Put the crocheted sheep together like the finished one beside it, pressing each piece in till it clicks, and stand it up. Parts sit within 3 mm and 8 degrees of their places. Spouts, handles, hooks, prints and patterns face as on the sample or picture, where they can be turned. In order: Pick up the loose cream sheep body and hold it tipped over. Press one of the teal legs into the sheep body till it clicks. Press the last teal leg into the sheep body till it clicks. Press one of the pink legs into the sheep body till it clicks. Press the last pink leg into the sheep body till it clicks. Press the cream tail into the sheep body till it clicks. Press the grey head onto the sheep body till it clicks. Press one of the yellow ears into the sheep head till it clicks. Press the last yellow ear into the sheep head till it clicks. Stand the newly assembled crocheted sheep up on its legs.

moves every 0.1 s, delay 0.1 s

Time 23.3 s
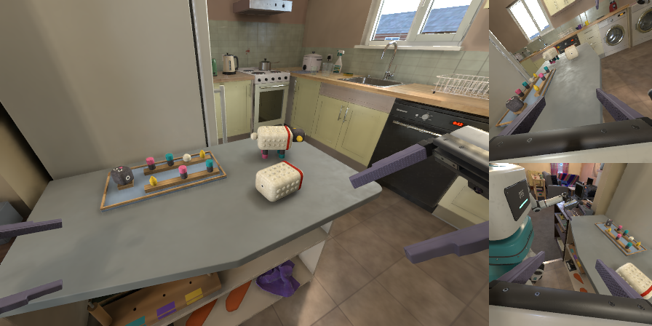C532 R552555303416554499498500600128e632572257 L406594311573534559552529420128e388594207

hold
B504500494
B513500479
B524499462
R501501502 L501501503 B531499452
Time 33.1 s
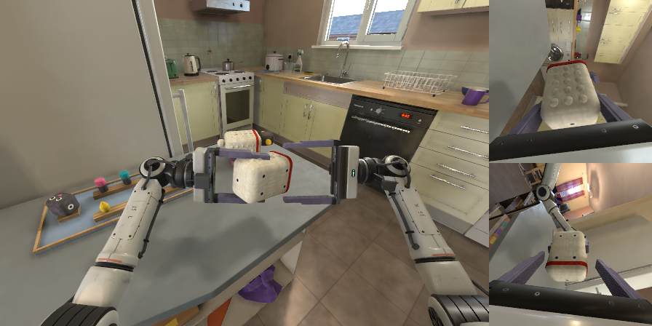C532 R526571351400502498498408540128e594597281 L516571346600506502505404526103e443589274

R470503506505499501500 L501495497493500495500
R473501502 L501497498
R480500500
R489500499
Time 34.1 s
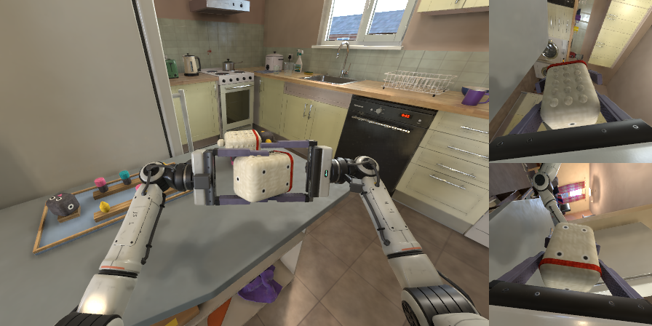C532 R513572353400500497499406534128e586598285 L517569345600500502499406534103e445592272

R500500500500500500460
R500500500500500500460
R500499500500500501460 L500501500
R500499500500500500490
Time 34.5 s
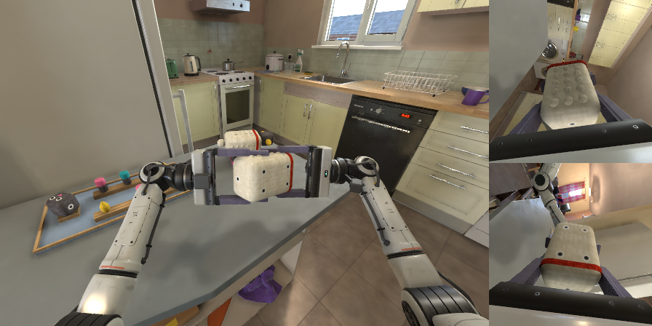C532 R513572353400500497499406534103e586598285 L517569345600500502499406534103e445592272

R500499500500500500490
R500499500500500500490
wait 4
L500501500500500501522
hold
hold
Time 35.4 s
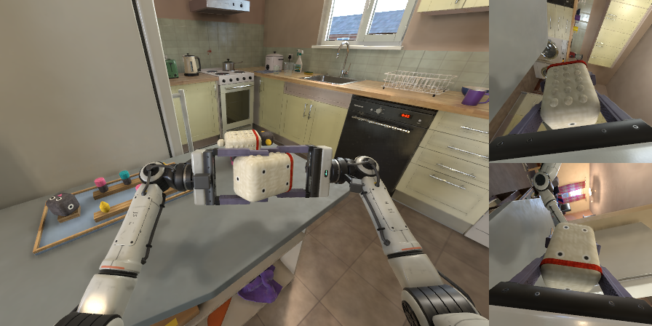C532 R513572353400500497499406534103e586598285 L517568345600500502499406534103e445592272

L500501500499500500500
hold
hold
hold
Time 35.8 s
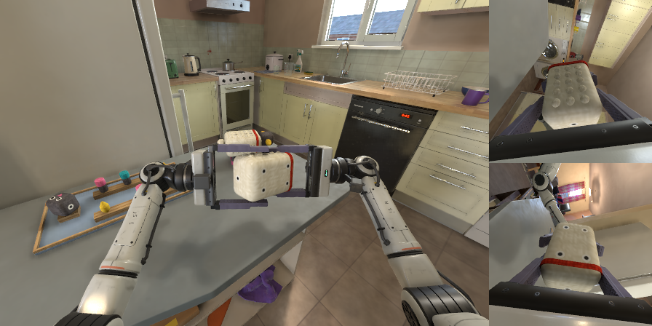C532 R513572353400500497499406534103e586598285 L517569345600500502499406535125e445592272

hold
R510501500 L490500500
R519501501499501500500 L477500499
R517504502495502499500 L463500499
R508507502491503497500 L456500500501500501500
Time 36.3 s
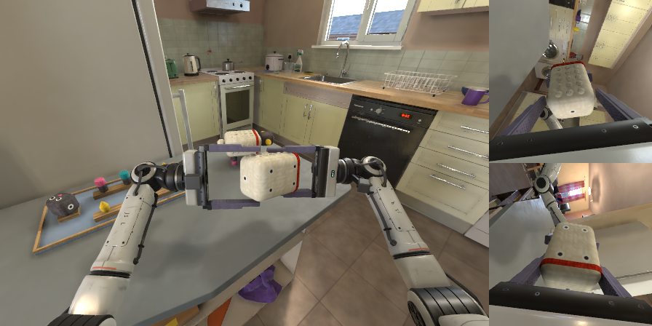C532 R518572354400500498499406535103e588597284 L510569344600500502499406534125e442592272

R498510504487505495500 L458499503504499504500
R490512504485507494500e502505493 L466499505507499507500
R487512504484508494500e500505494 L475499508510498510500
R486513504483507494500 L480500511512498513500
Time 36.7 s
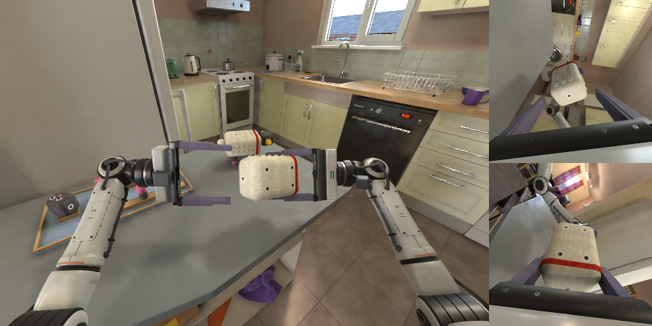C532 R516577355401509506496416554103e590598282 L493569346600507504506404527125e432589272

R487513503484507494500 L483500512512498514500
R487513503484507494500 L483501513512497514500e490486506
R487513503484507494500 L482502512513497514500
R487513504484507494500 L482503513513497514500
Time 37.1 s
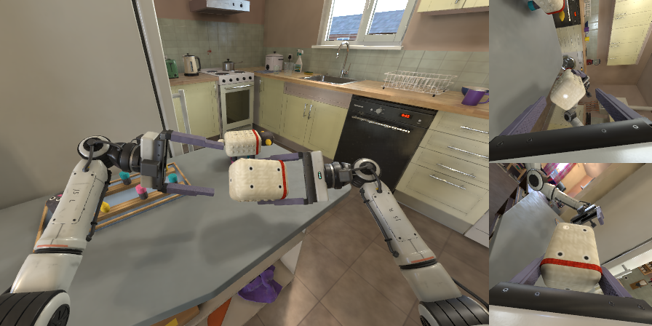C532 R510583356403521513495433574103e591599281 L485569351596527511526404509125e426583275

R487513503484507494500 L482505513512497514500
R487512503484507494500 L481506513513497514500
R488513502484507494500 L481507513513497514500
R488513502484507494500 L481508513512497513500
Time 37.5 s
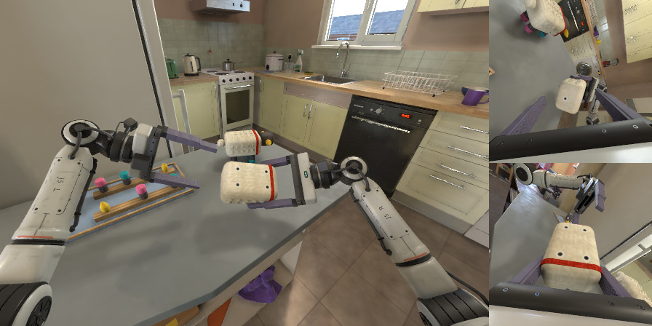C532 R504589358407533516499453588103e591597283 L476571357587544522546412493125e421578276

R487513502484507494500 L481509513512497513500
R487513502484507494500e490497510 L481508513513497514500
R487513502484507494500 L481507514513497514500
R488513502484507494500 L481507514513497514500
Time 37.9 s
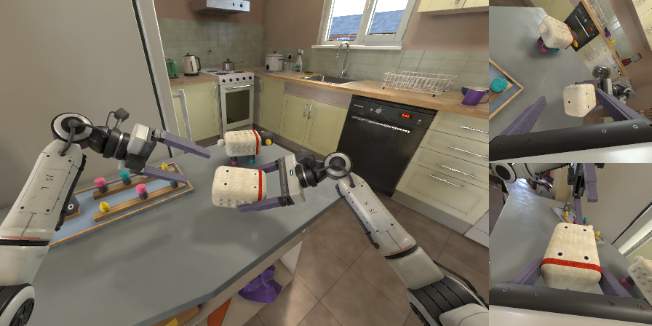C532 R499594359413546516505476597103e589595286 L468575363575555536564426479125e416577275

R489513502484507494500 L480508514512497514500
R489513501485507495500 L480508513512498513500
R493518501491505497500 L480509513513498513500e494506493
R496521500496502499500 L481510513513497514500e495508492
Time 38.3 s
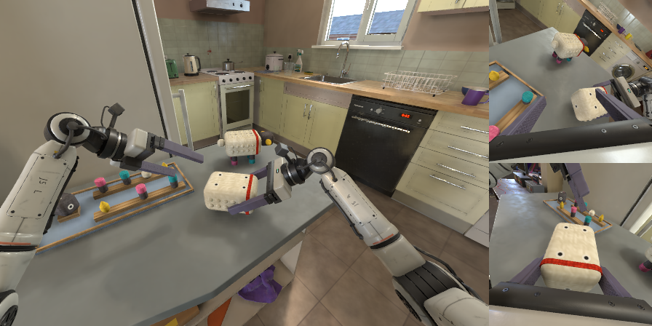C532 R494601359418556513514498599103e584593291 L459578369561562550579447470125e412577273

R499518500 L481511514513497514500e494508491
R500511500 L480512514512497513500
R501506500 L480513513512497513500
R500502500 L480513513513497514500
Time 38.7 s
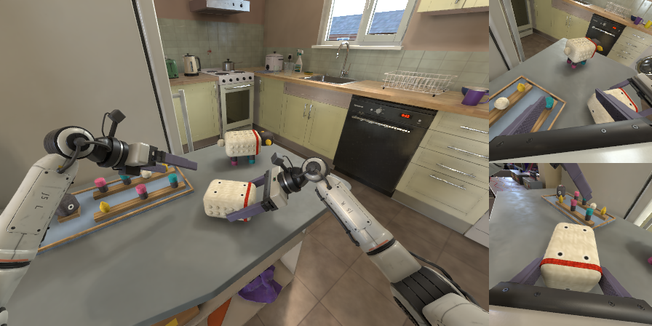C532 R493608359419557512515500599103e583595290 L450583375545562564589471465125e409581269

L481514513512497513500
R500500500 L482514512511497512500
L487510508509498509500
L493506505505499505500
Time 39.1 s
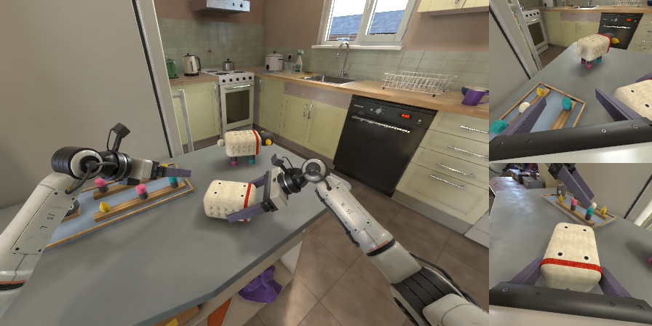C532 R493608359419557512515500599103e583595290 L442589380531557576594495466125e407585264

L496502503503499502500
L498501501501500501500
L499501500500500501500
hold
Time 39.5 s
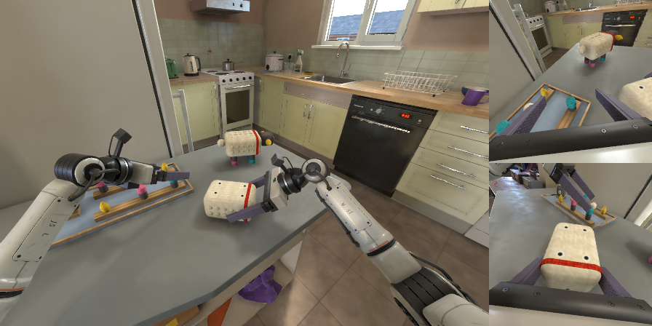C532 R493608359419557512515500599103e583595290 L441590381528555578594500466125e406586263

hold
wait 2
R500501500 L501504502500500500460
R500502500 L501508503500500500460
L501510504500500500460
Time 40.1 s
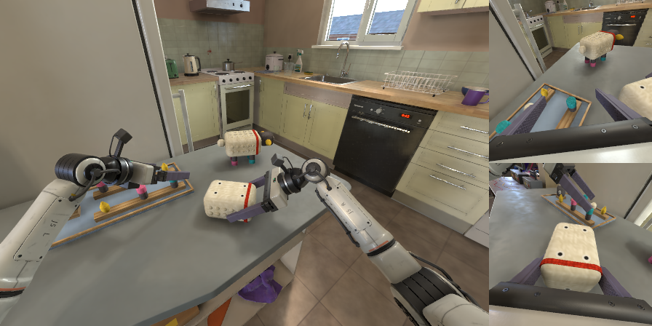C532 R493608359419557512515500599103e583595290 L441591382528555579594500467125e406586263

L501510504
L501510504500500500460
L502509504500500500460
L502509504500500500462
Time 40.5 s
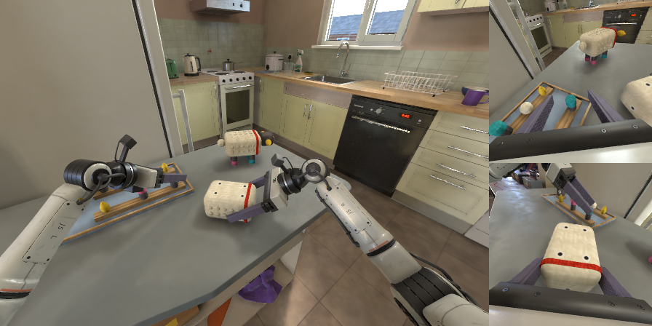C532 R493608359419557512515500599103e583595290 L441595383528555578594500467085e408587263

L501510504
L501509504
L501509503
hold
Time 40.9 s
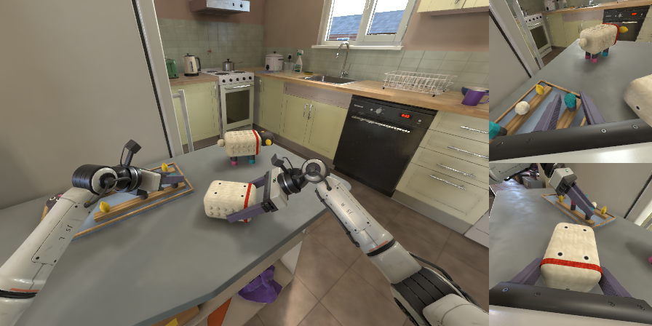C532 R493608359419557512515500599103e583595290 L442600385528555578594500467047e409588263

hold
hold
L500500501500500500460
L500500501500500500460
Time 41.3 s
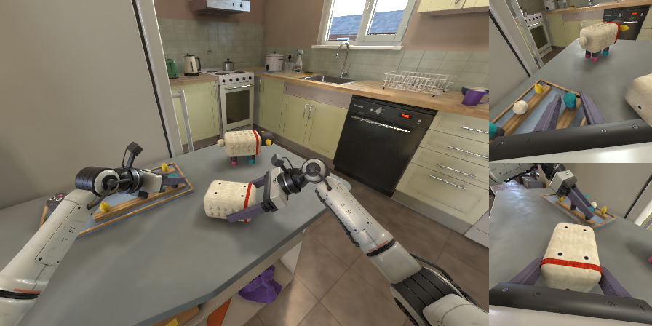C532 R493608360419557512515500599103e583595290 L442601386528555578594500467047e409589263

L500500500500500500460
hold
L500501500500500500473
hold
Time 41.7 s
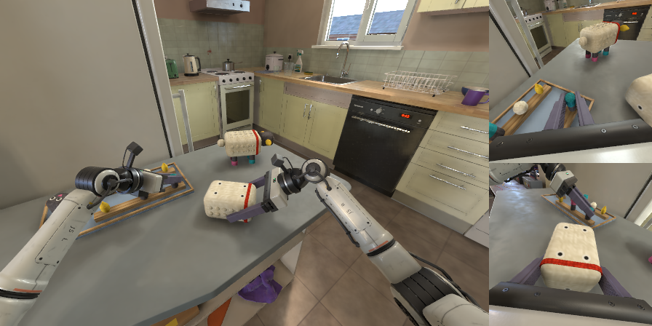C532 R493608360419557512515500599103e583595290 L442601386528555579594500467020e409589263

hold
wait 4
L500491500
L502481500
L511471497
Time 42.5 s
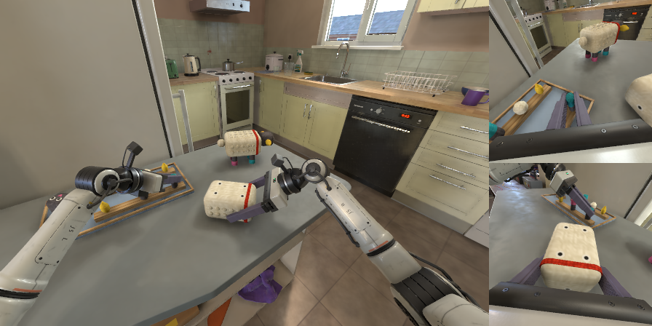C532 R493608359419557512515500599103e583595290 L442600386528555578594500467017e409588263

L524468494e508495510
L535469491500499500500
L542472489
L546477487500499500500
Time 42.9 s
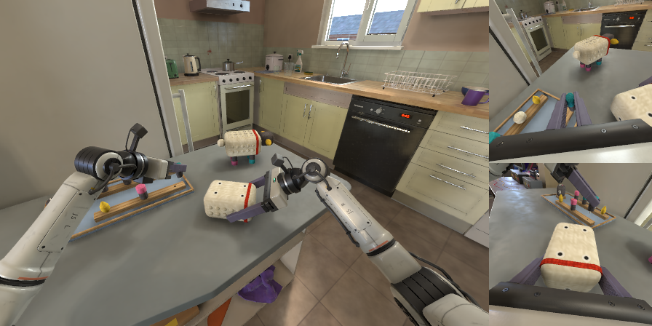C532 R493608359419557512515500599103e583595290 L451586383527555579594500467017e412585268

L547481487500499500500
L549485487500499500500
L550488486500499500500
L550490486500499500500e520490513
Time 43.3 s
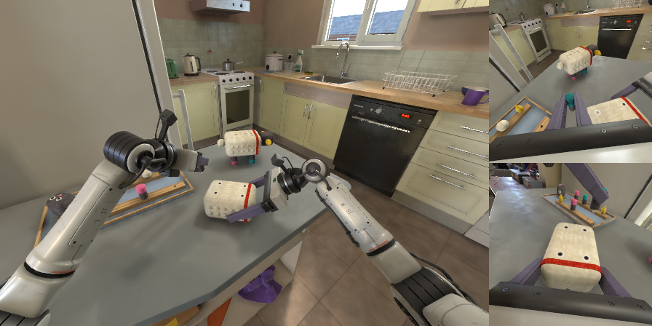C532 R493608360419557512515500599103e583595290 L472578377526555579595500469017e421584273

L550494486499499500500e511481515
L548499487e506477515
L544503488500499500500e506477514
L533504491e505481510
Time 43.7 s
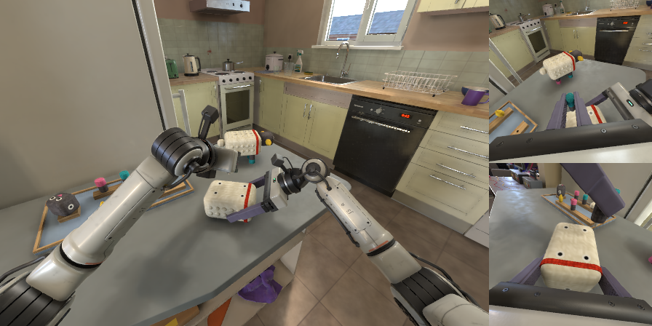C532 R493608360419557512515500599103e583595290 L494575371524556580596501471017e427577279

L520504494e502486507
L510503497e500493503
L504501499
hold
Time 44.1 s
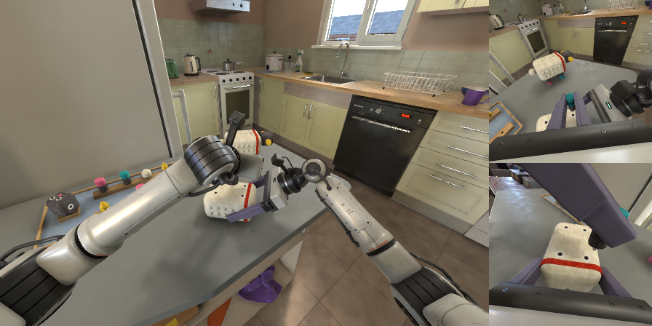C532 R493608359419557512515500599103e583595290 L505576368523555580596501472017e429571283

L501500500
hold
hold
hold
L497508498
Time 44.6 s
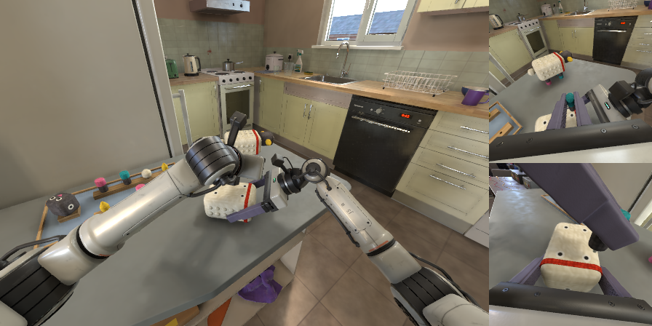C532 R493608359419557512515500599103e583595290 L505576368524555580596501471017e429571283

L495515497
L496516498
L499514499
L500512500
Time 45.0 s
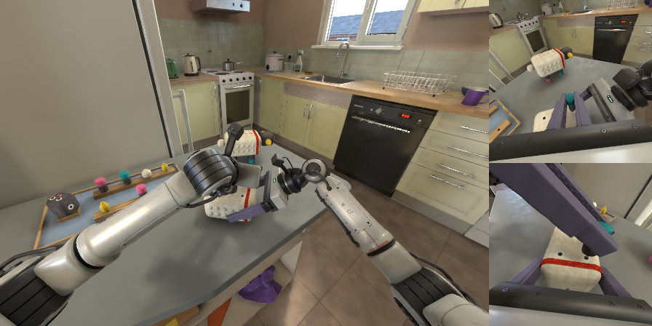C532 R493608359419557512515500599103e583595290 L504582367524555580596501471017e427574281

L500511500
L500514500499500500500
L501513500
L501511499
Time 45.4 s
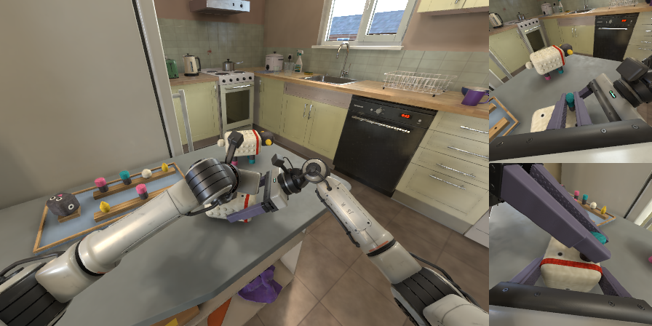C532 R493608360419557512515500599103e583595290 L504585368523555580596501471017e427576280

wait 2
L500506500
L500502500
L500499500
L500498500
hold
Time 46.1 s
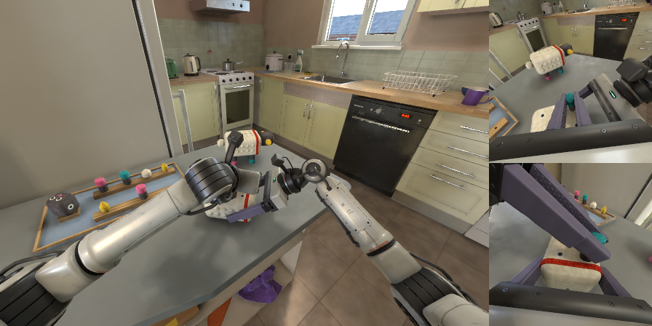C532 R493608359419557512515500599103e583595290 L504585367523556580596501471017e427576280

hold
L500498500500500499527
hold
hold
R500500500500500500500
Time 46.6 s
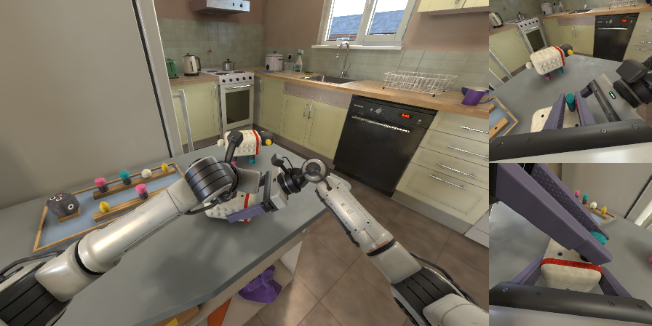C532 R493608359419557512515500599103e583595290 L504585368523555580596501471037e427576280

hold
hold
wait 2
L498491496
L496481493
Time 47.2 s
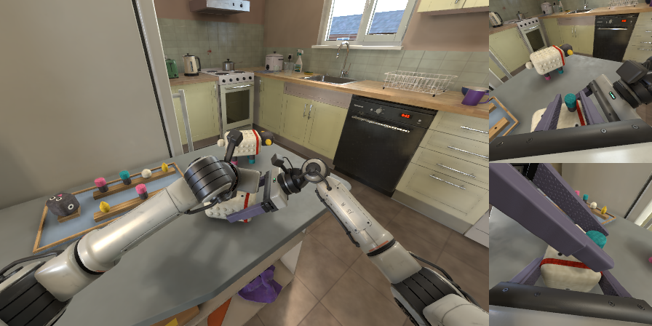C532 R493608359419557512515500599103e583595289 L504585367524555580596500471044e427576280

L487473494500499500500
L476471497500498500500
L464472503500496500500
L455477508500495500500
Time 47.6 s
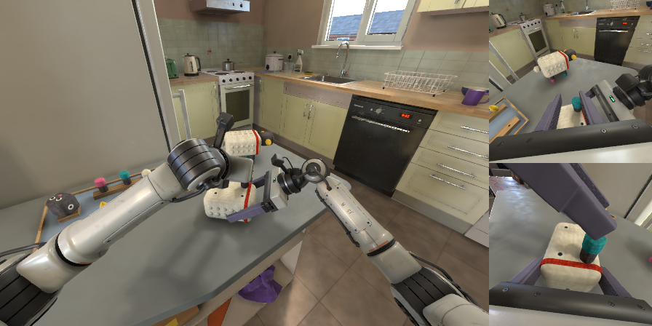C532 R493608359419557512515500599103e583595290 L496572365522555580596500474044e421570281

L452482510500495500500
L451486511500495500500
L450492511500494500500
L448498511500494500500
